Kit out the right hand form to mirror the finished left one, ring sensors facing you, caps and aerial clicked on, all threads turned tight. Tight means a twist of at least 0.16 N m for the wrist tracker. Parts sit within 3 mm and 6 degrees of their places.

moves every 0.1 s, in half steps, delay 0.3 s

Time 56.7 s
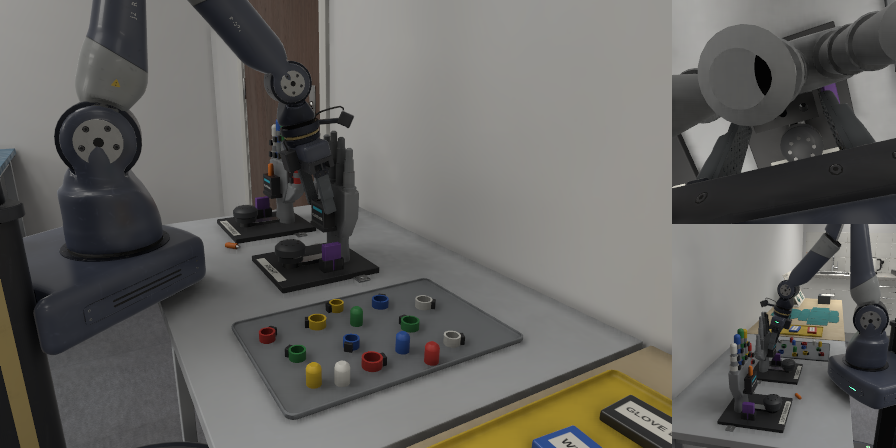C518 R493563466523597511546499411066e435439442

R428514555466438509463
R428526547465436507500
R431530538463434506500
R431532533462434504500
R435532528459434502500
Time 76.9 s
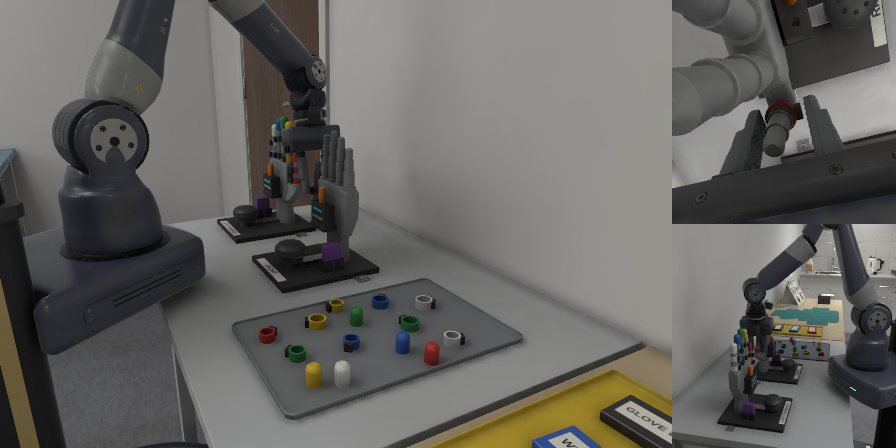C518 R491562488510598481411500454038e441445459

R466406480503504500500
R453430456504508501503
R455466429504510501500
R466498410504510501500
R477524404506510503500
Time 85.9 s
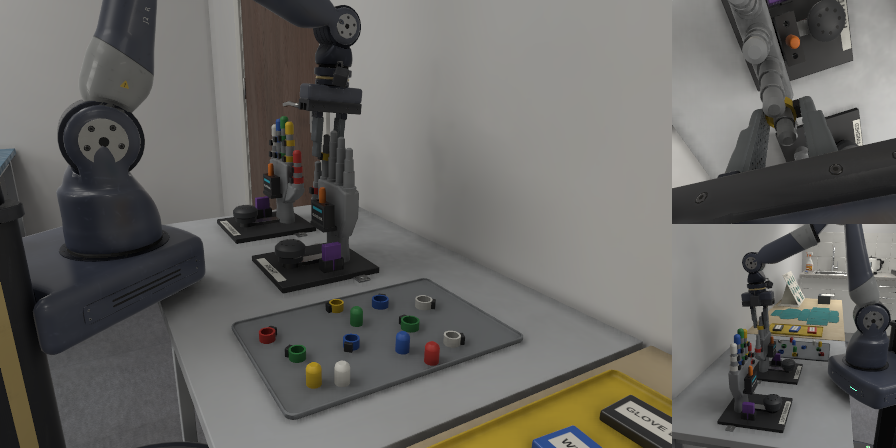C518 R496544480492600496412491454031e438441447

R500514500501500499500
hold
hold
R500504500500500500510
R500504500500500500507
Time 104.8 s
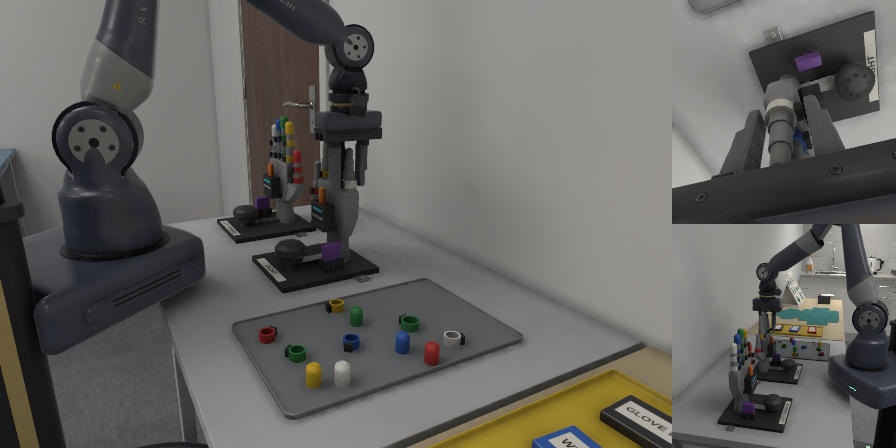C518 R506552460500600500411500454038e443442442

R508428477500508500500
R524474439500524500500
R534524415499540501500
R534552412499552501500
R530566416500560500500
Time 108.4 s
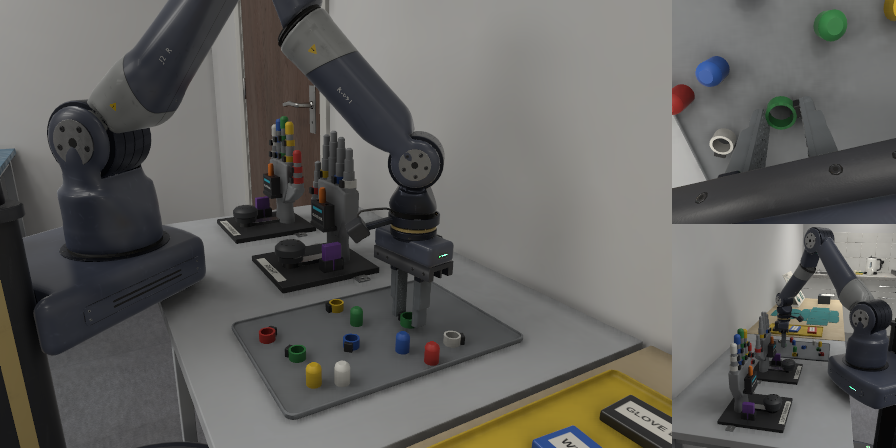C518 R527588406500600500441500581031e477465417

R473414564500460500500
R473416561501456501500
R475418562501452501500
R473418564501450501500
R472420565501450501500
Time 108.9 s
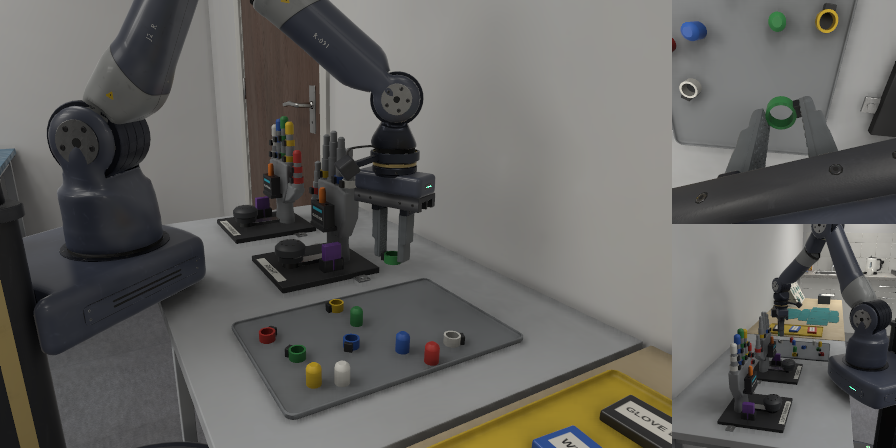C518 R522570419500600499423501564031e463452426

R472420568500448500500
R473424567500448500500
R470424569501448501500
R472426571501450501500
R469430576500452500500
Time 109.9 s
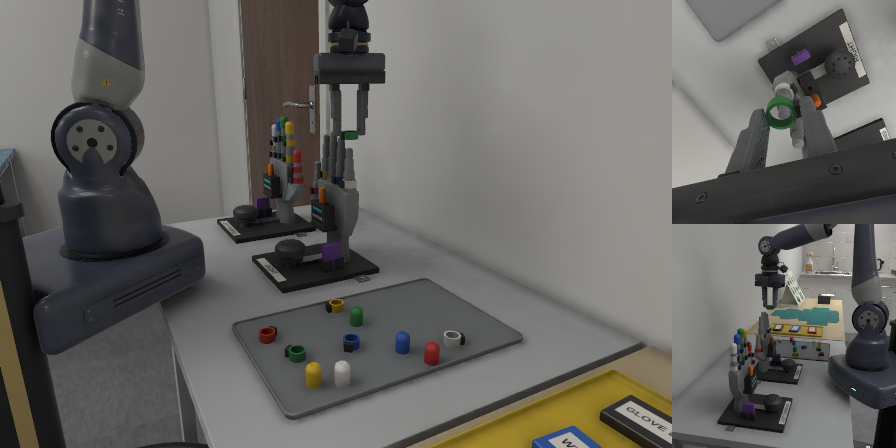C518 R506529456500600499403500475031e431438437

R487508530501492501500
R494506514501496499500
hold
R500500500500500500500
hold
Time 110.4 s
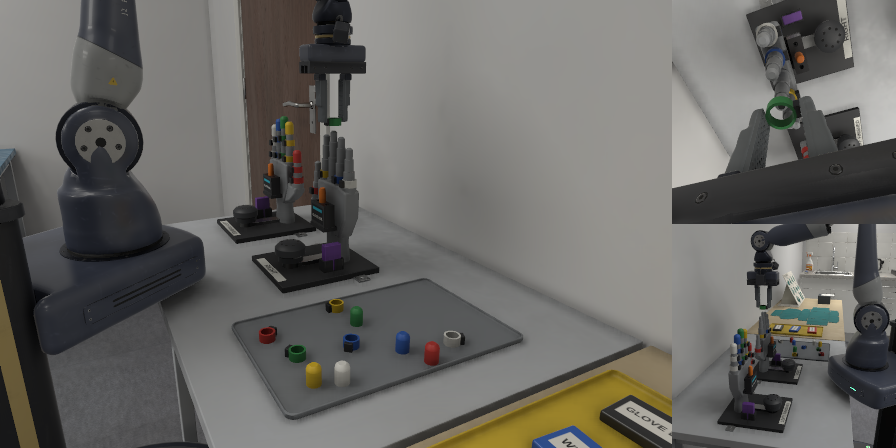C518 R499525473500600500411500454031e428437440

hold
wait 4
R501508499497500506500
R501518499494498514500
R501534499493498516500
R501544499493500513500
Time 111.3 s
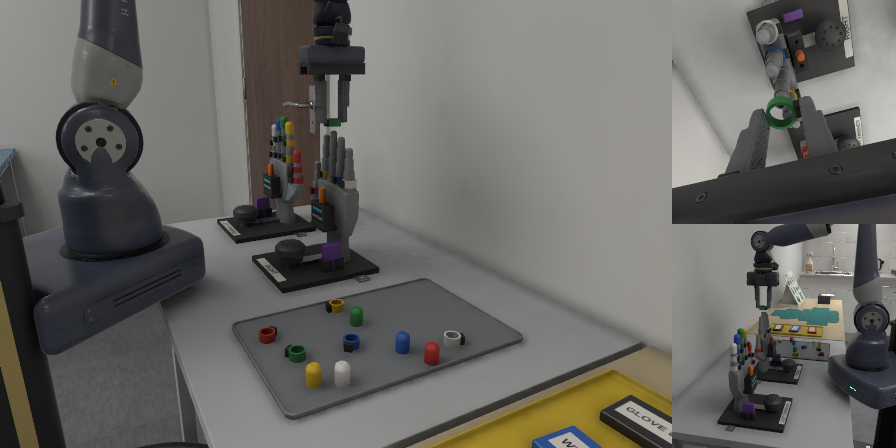C518 R499526473500600500411500454031e428437440

R501548501496500507500
R503544503
R500532500
R503520500
R501514499
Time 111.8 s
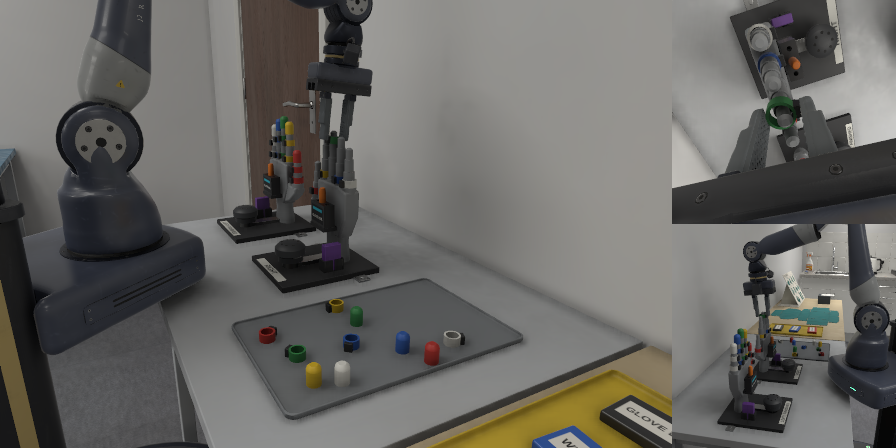C518 R499535473489599494412488454031e438440445

R499512499501500496500
R497516497506500489500
R497528497508500483500
R499542499508500486500
R500542500506500492500
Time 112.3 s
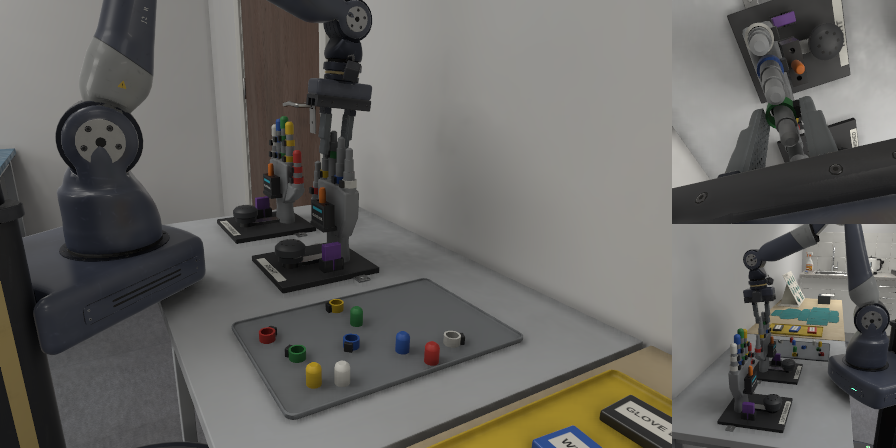C518 R499540473490599495412489453031e439441445

R500532500
R500516500
hold
hold
R500502500500500500510
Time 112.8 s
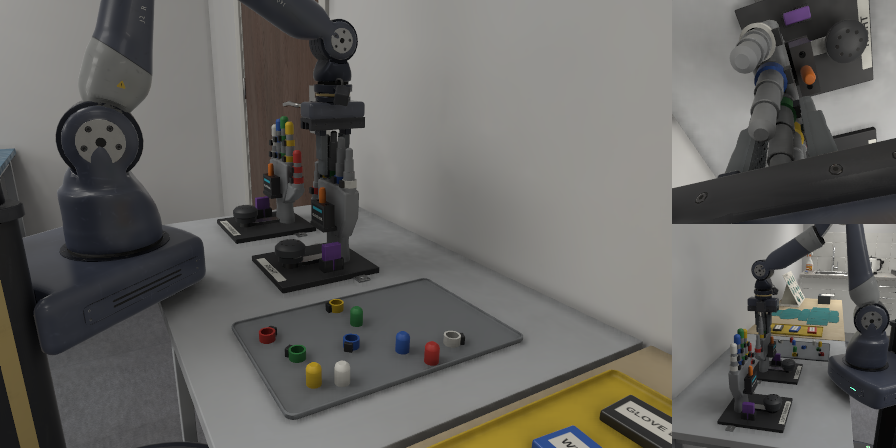C518 R499550473500600500412500453031e439441445

R500502500500500500507
hold
hold
R499486499
R499464499
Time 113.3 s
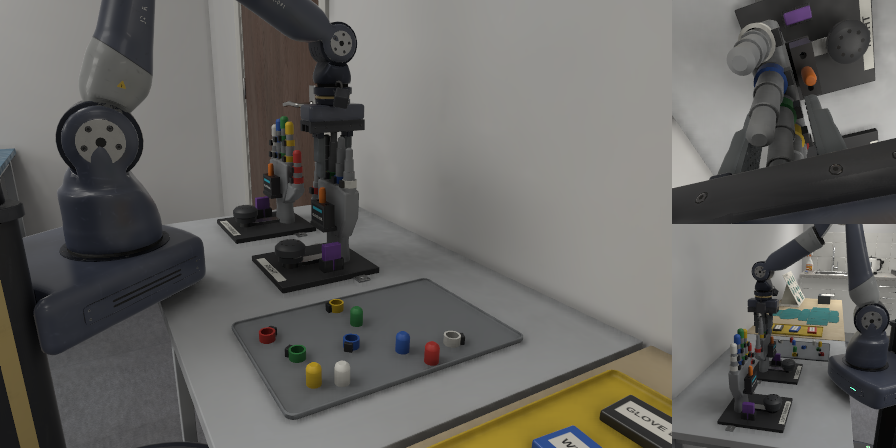C518 R499551473500600500412500453038e439441445

R501436499
R500410500
R500402486
R500410460
R501446436
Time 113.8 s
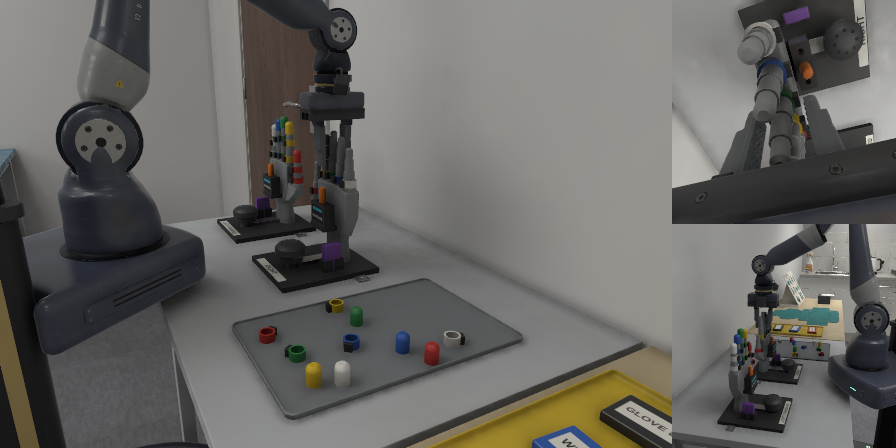C518 R499543473500600500412500453038e435439443

R501496417500502500500
R503538409
R503566412
R501580422497502500500
R501586431
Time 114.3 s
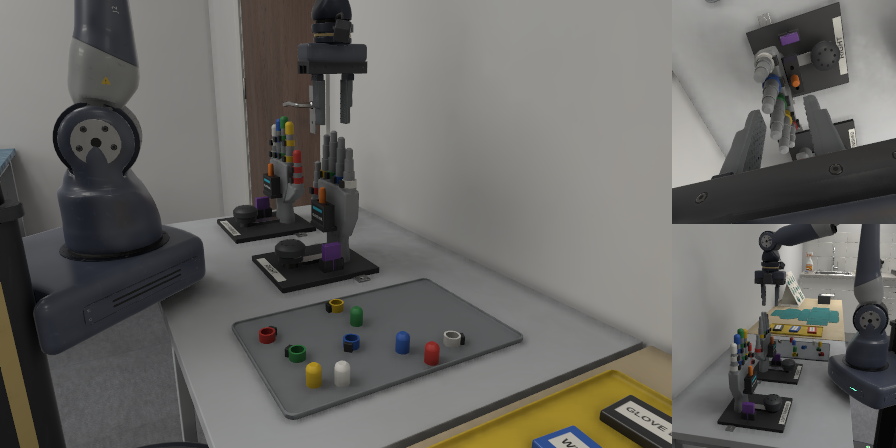C518 R499525463500600501412500453038e425437437

R501588436499502499500
R501590436500502500500
R500590441500502500500
R501594442
R500592443499502499500
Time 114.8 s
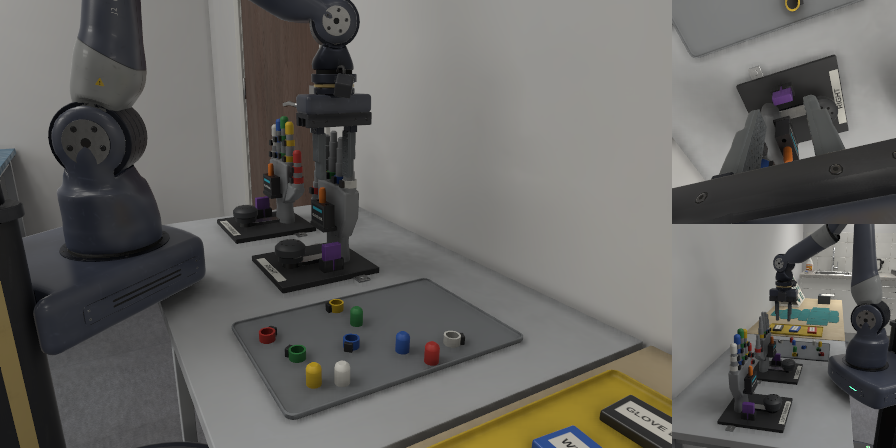C518 R500547440500600500411500455038e433438434

R500594443
R501584450499502499500
R500566460
R500540475
R499522487
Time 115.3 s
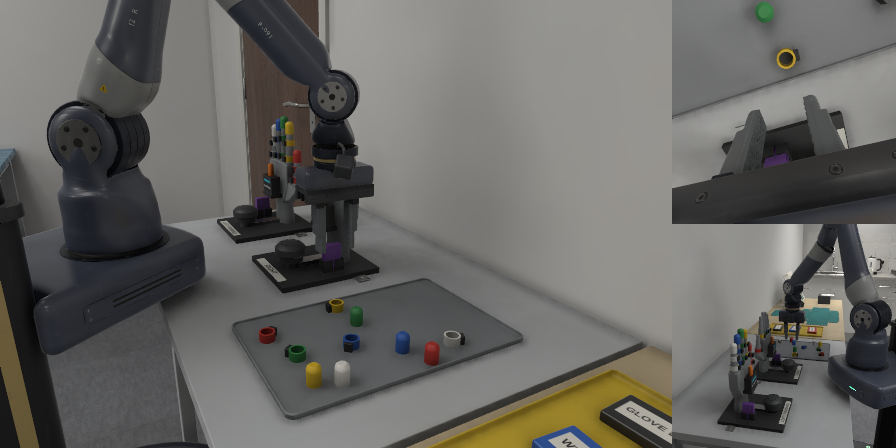C518 R500570426500600500410500457038e452445429

R499508496
hold
R500498500
hold
hold
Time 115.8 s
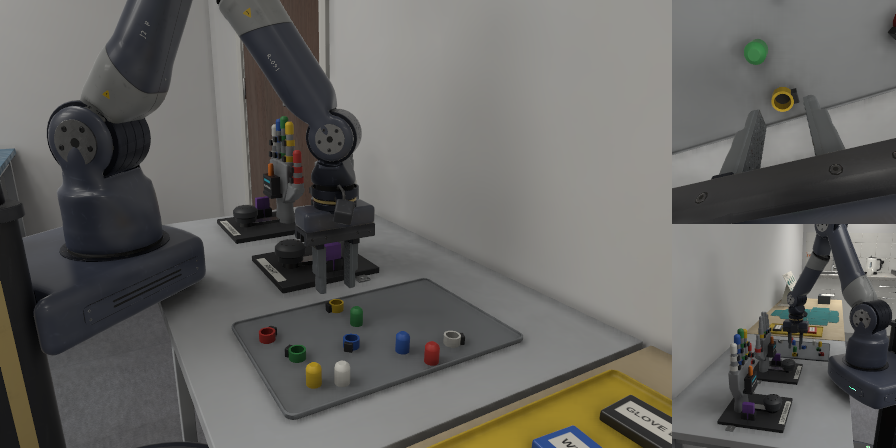C518 R500583418500600500410500457038e461450424

hold
hold
hold
R499500501
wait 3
R499514501500502500500
R499530501
R499538501
R499536499
R499524499
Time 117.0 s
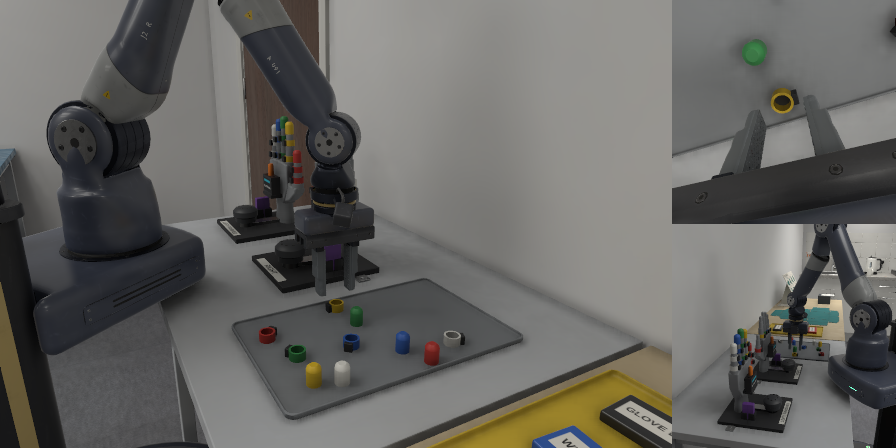C518 R500585418500600500409500458038e462451424

R500510500
hold
hold
R499500501499500501483
hold
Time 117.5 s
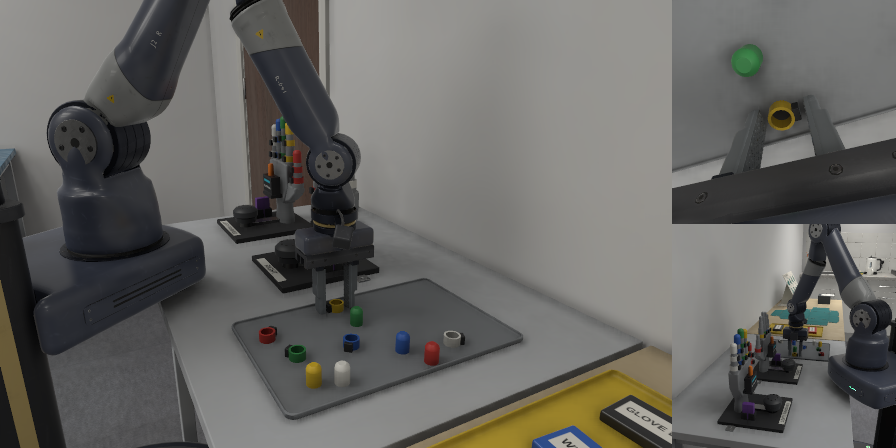C518 R500592418500600500409500458038e468456423

R500498500500500500500
hold
R499498501
R499488507500500500493
R496472516500500500504
R492450537
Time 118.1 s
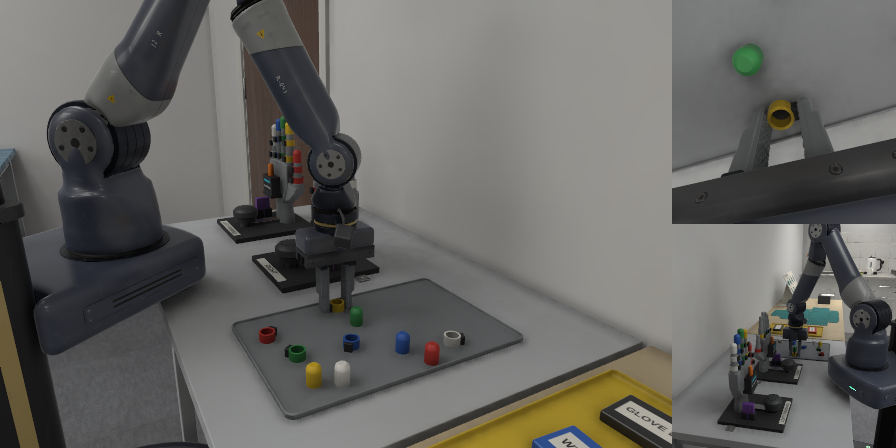C518 R500592418500600500409500458027e468456424

R487432555
R485418561500498500500
R482416558
R480416557
R482414555
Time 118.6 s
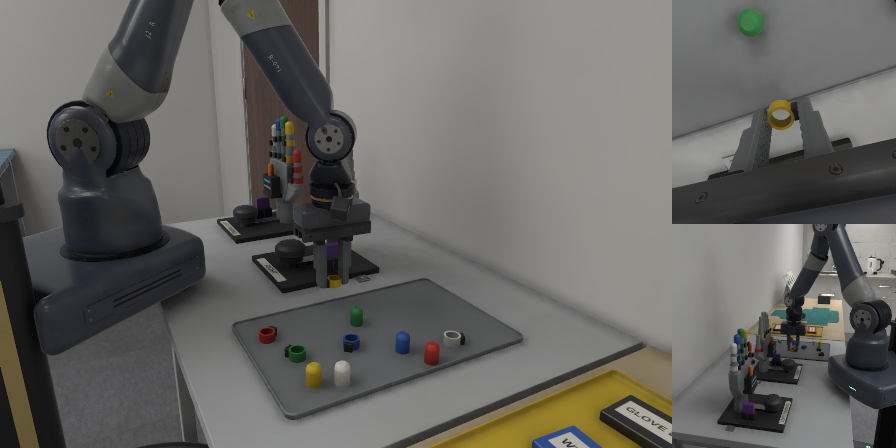C518 R499584424500600499409500458027e459449429

R482414555501498501500
R483418554
R485416555501498501500
R483416557
R486418559
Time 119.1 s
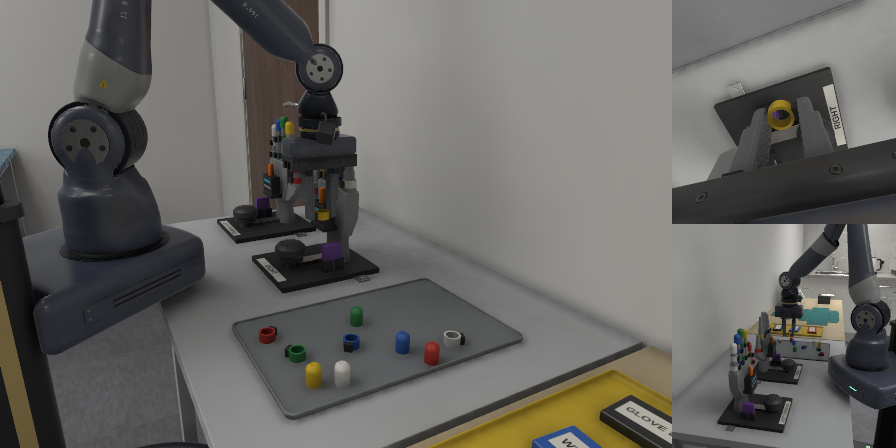C518 R494559441500600499410500457027e436439435

R489420562500498500500
R493428566
R499432572501498501500
R510452581
R523476585
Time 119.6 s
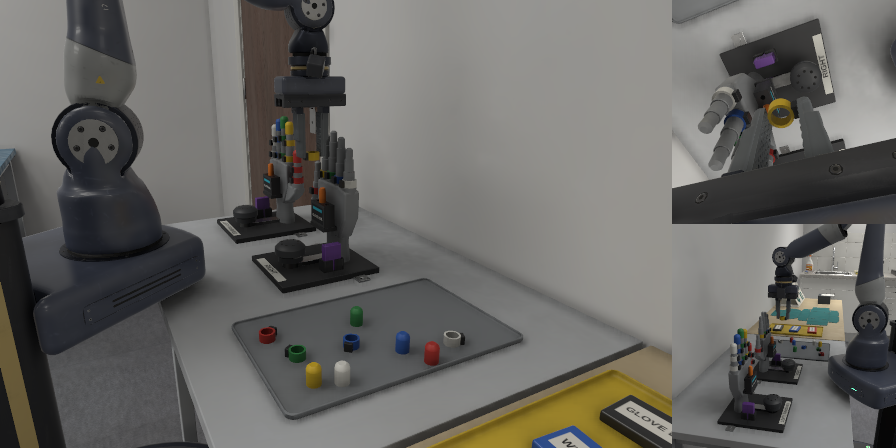C518 R490538455500600499410500456027e420436435

R528504568
R526520542
R517520523
R509510508
hold
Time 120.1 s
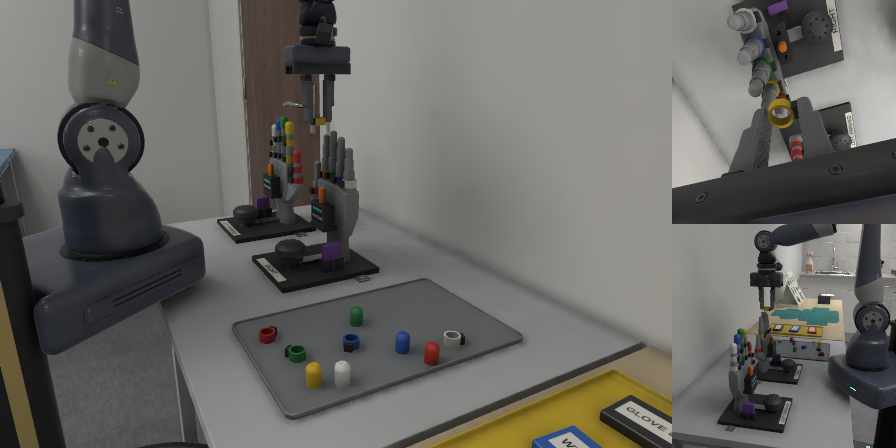C518 R493526477499600499411499455027e425437440

hold
hold
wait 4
R500506500497498506500
R500514500493498513500
R503522500492500514500
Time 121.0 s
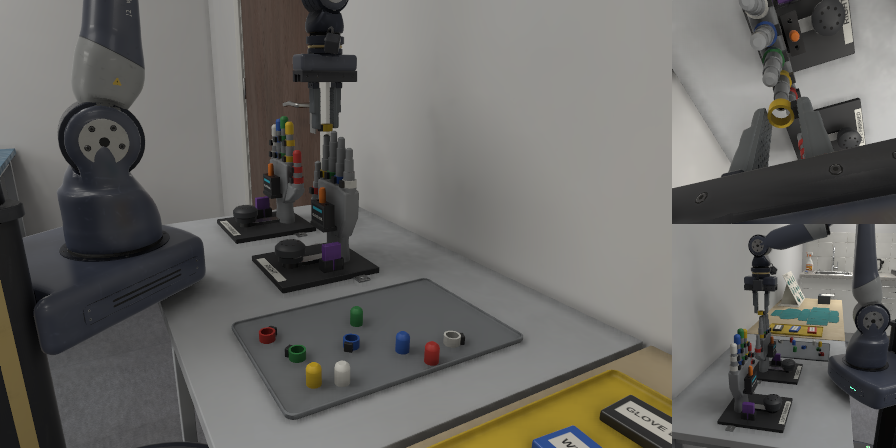C518 R495529480500600500411499455027e429438442

R504524501494500511500
R503522500
R500518500499500501500
R499514499
R499512499501500496500
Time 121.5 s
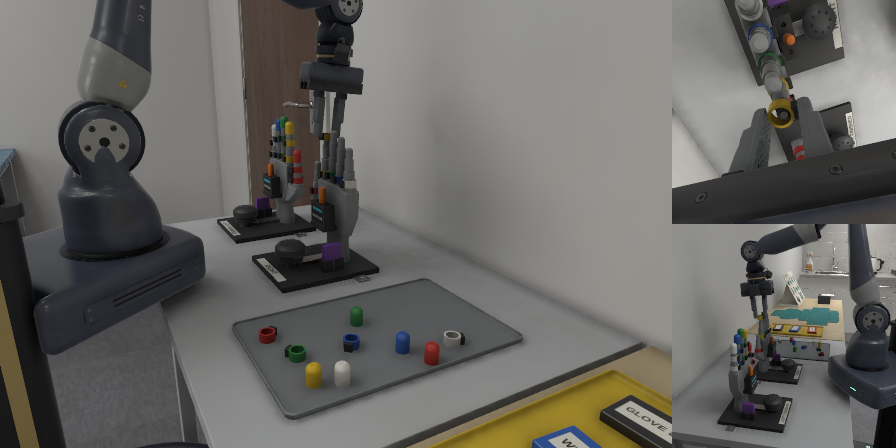C518 R496533480490599495412489454027e435440446

R497516497506500489500
R497524497508500483500
R499520499507500487500
R499518499504500493500
R500516500
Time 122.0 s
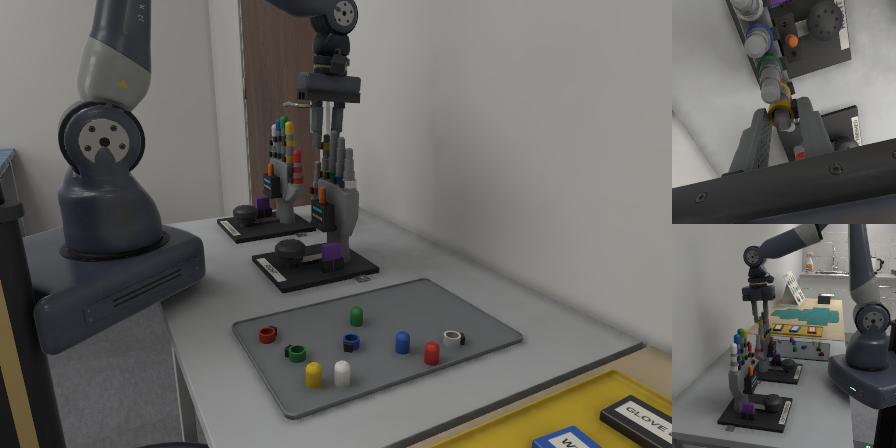C518 R496538480493600496411492454027e435440446

R500510500501500499500
hold
hold
R499502499500500500510
R499502499500500500507
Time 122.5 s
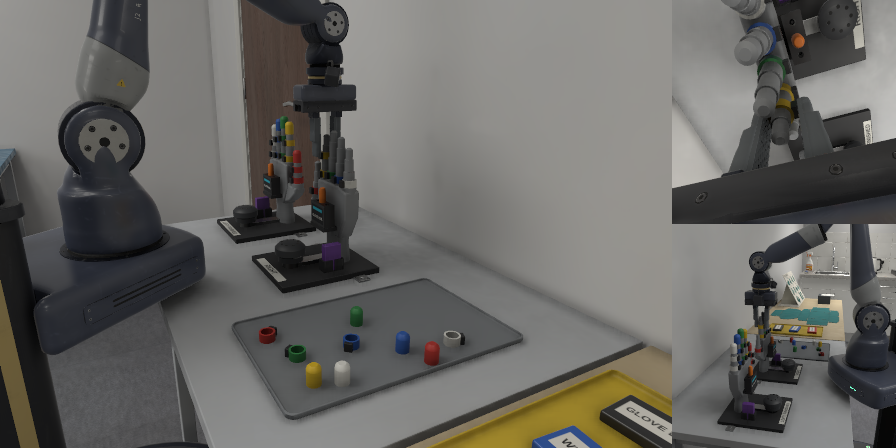C518 R495542480500600500411500454027e434439445

hold
hold
R500496500
R500476500
R501454496
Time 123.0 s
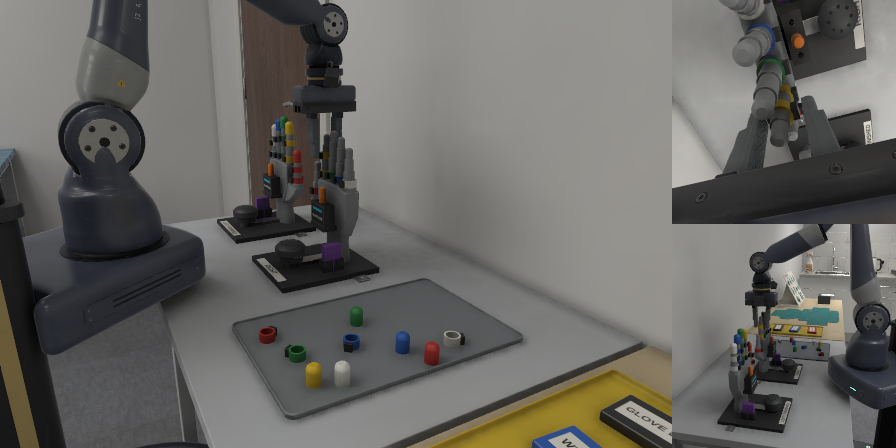C518 R495542480500600500411500454034e433439445

R507432484500504500500
R515424470500508500500
R530454442500514500500
R541498419500520500503
R548524409500524500500
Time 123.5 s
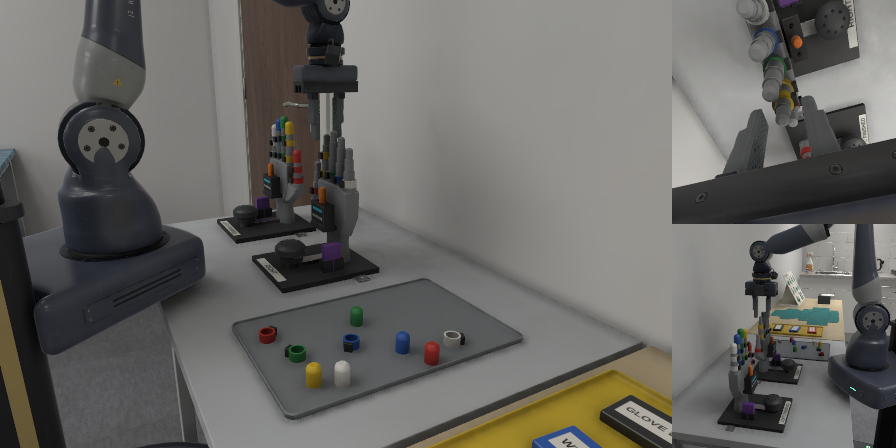C518 R496534479500600500411500455034e430438442

R548536409499526501500
R546544411499528501500
R546546414499526499500
R545548415499524499500
R544552416499522499500
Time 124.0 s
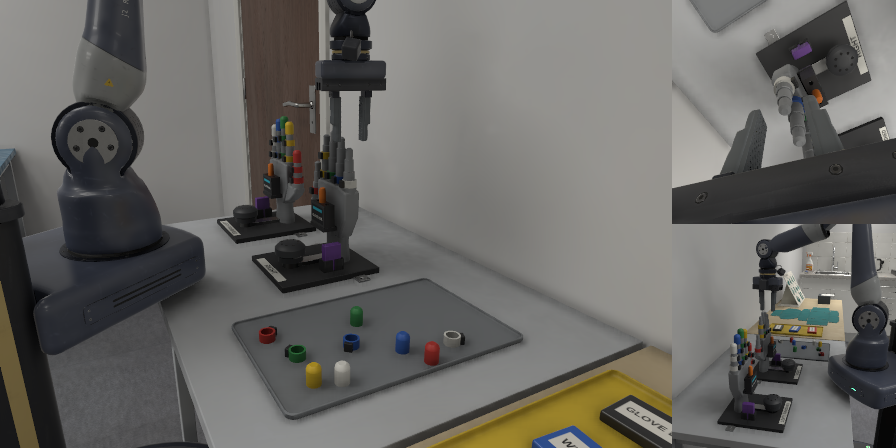C518 R507532459500600500404500473037e433438438

R542554418499516499500
R542554418499510499500
R541556419
R541556422
R541560422
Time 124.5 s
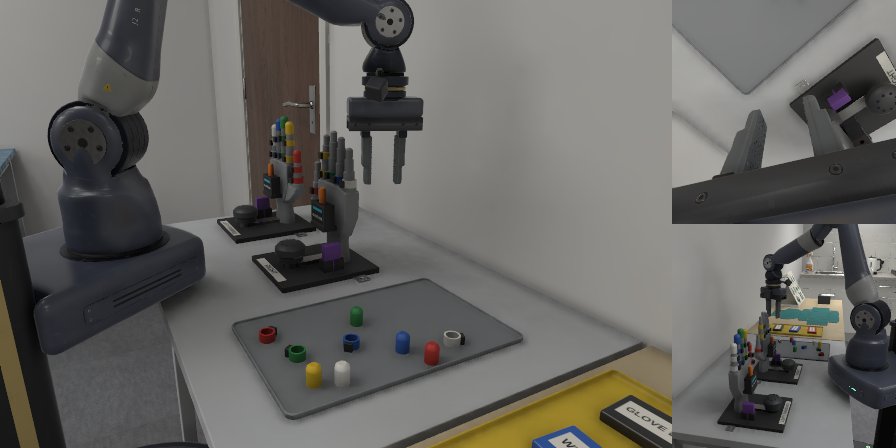C518 R520547433500600500400500494037e448443434

R541560422
R538560425
R537562426
R537566429
R534568435
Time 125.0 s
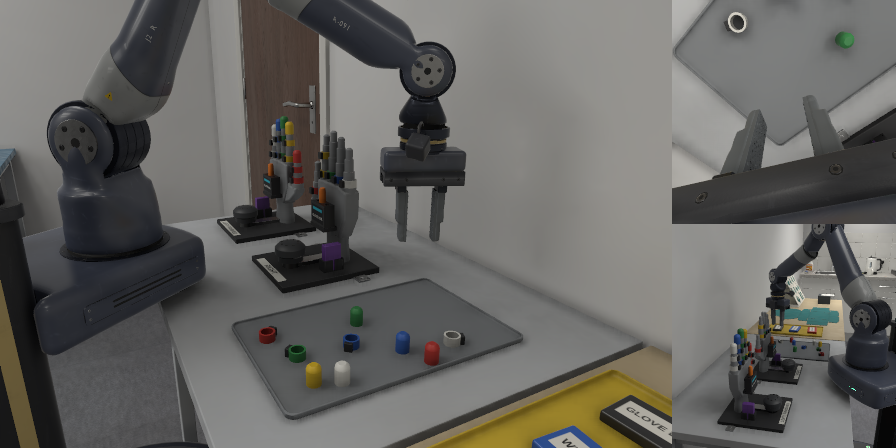C518 R532563412500600500400500495037e464453424

R524560450
R515546467
R507526484
R503512494
hold
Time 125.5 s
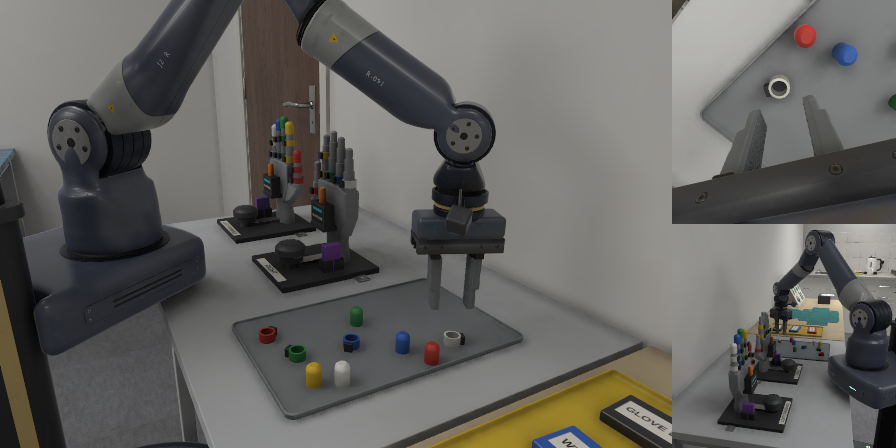C518 R540580395500600500400500495037e478467414

R500500500
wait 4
R497496503
hold
hold
hold
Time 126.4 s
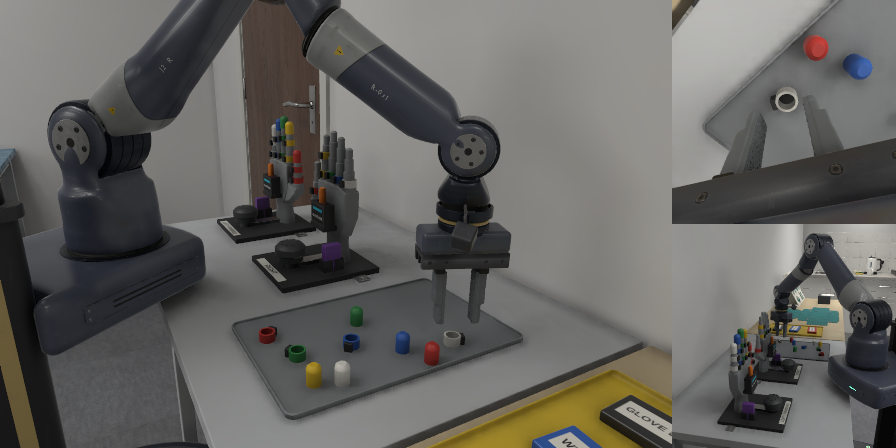C518 R541583394500600500400500495037e480470412

R499514501500502500500
R499530501
R499538501
R500534500
R500522500
R499510501500500500484
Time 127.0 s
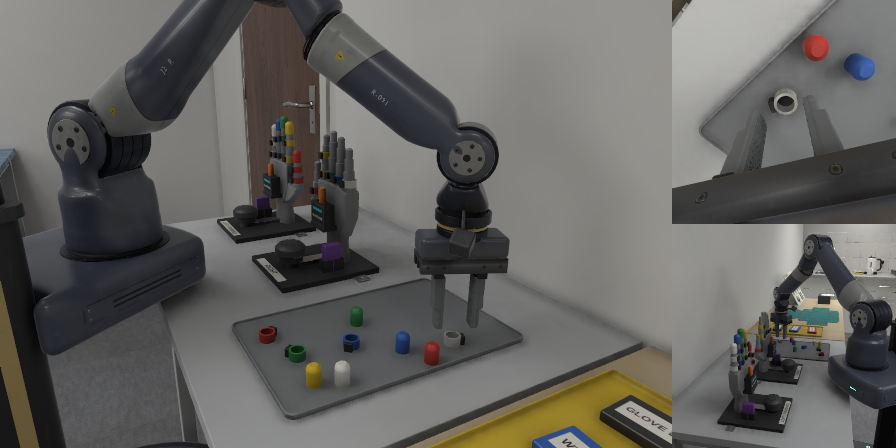C518 R541586394500600500400500496037e481471412

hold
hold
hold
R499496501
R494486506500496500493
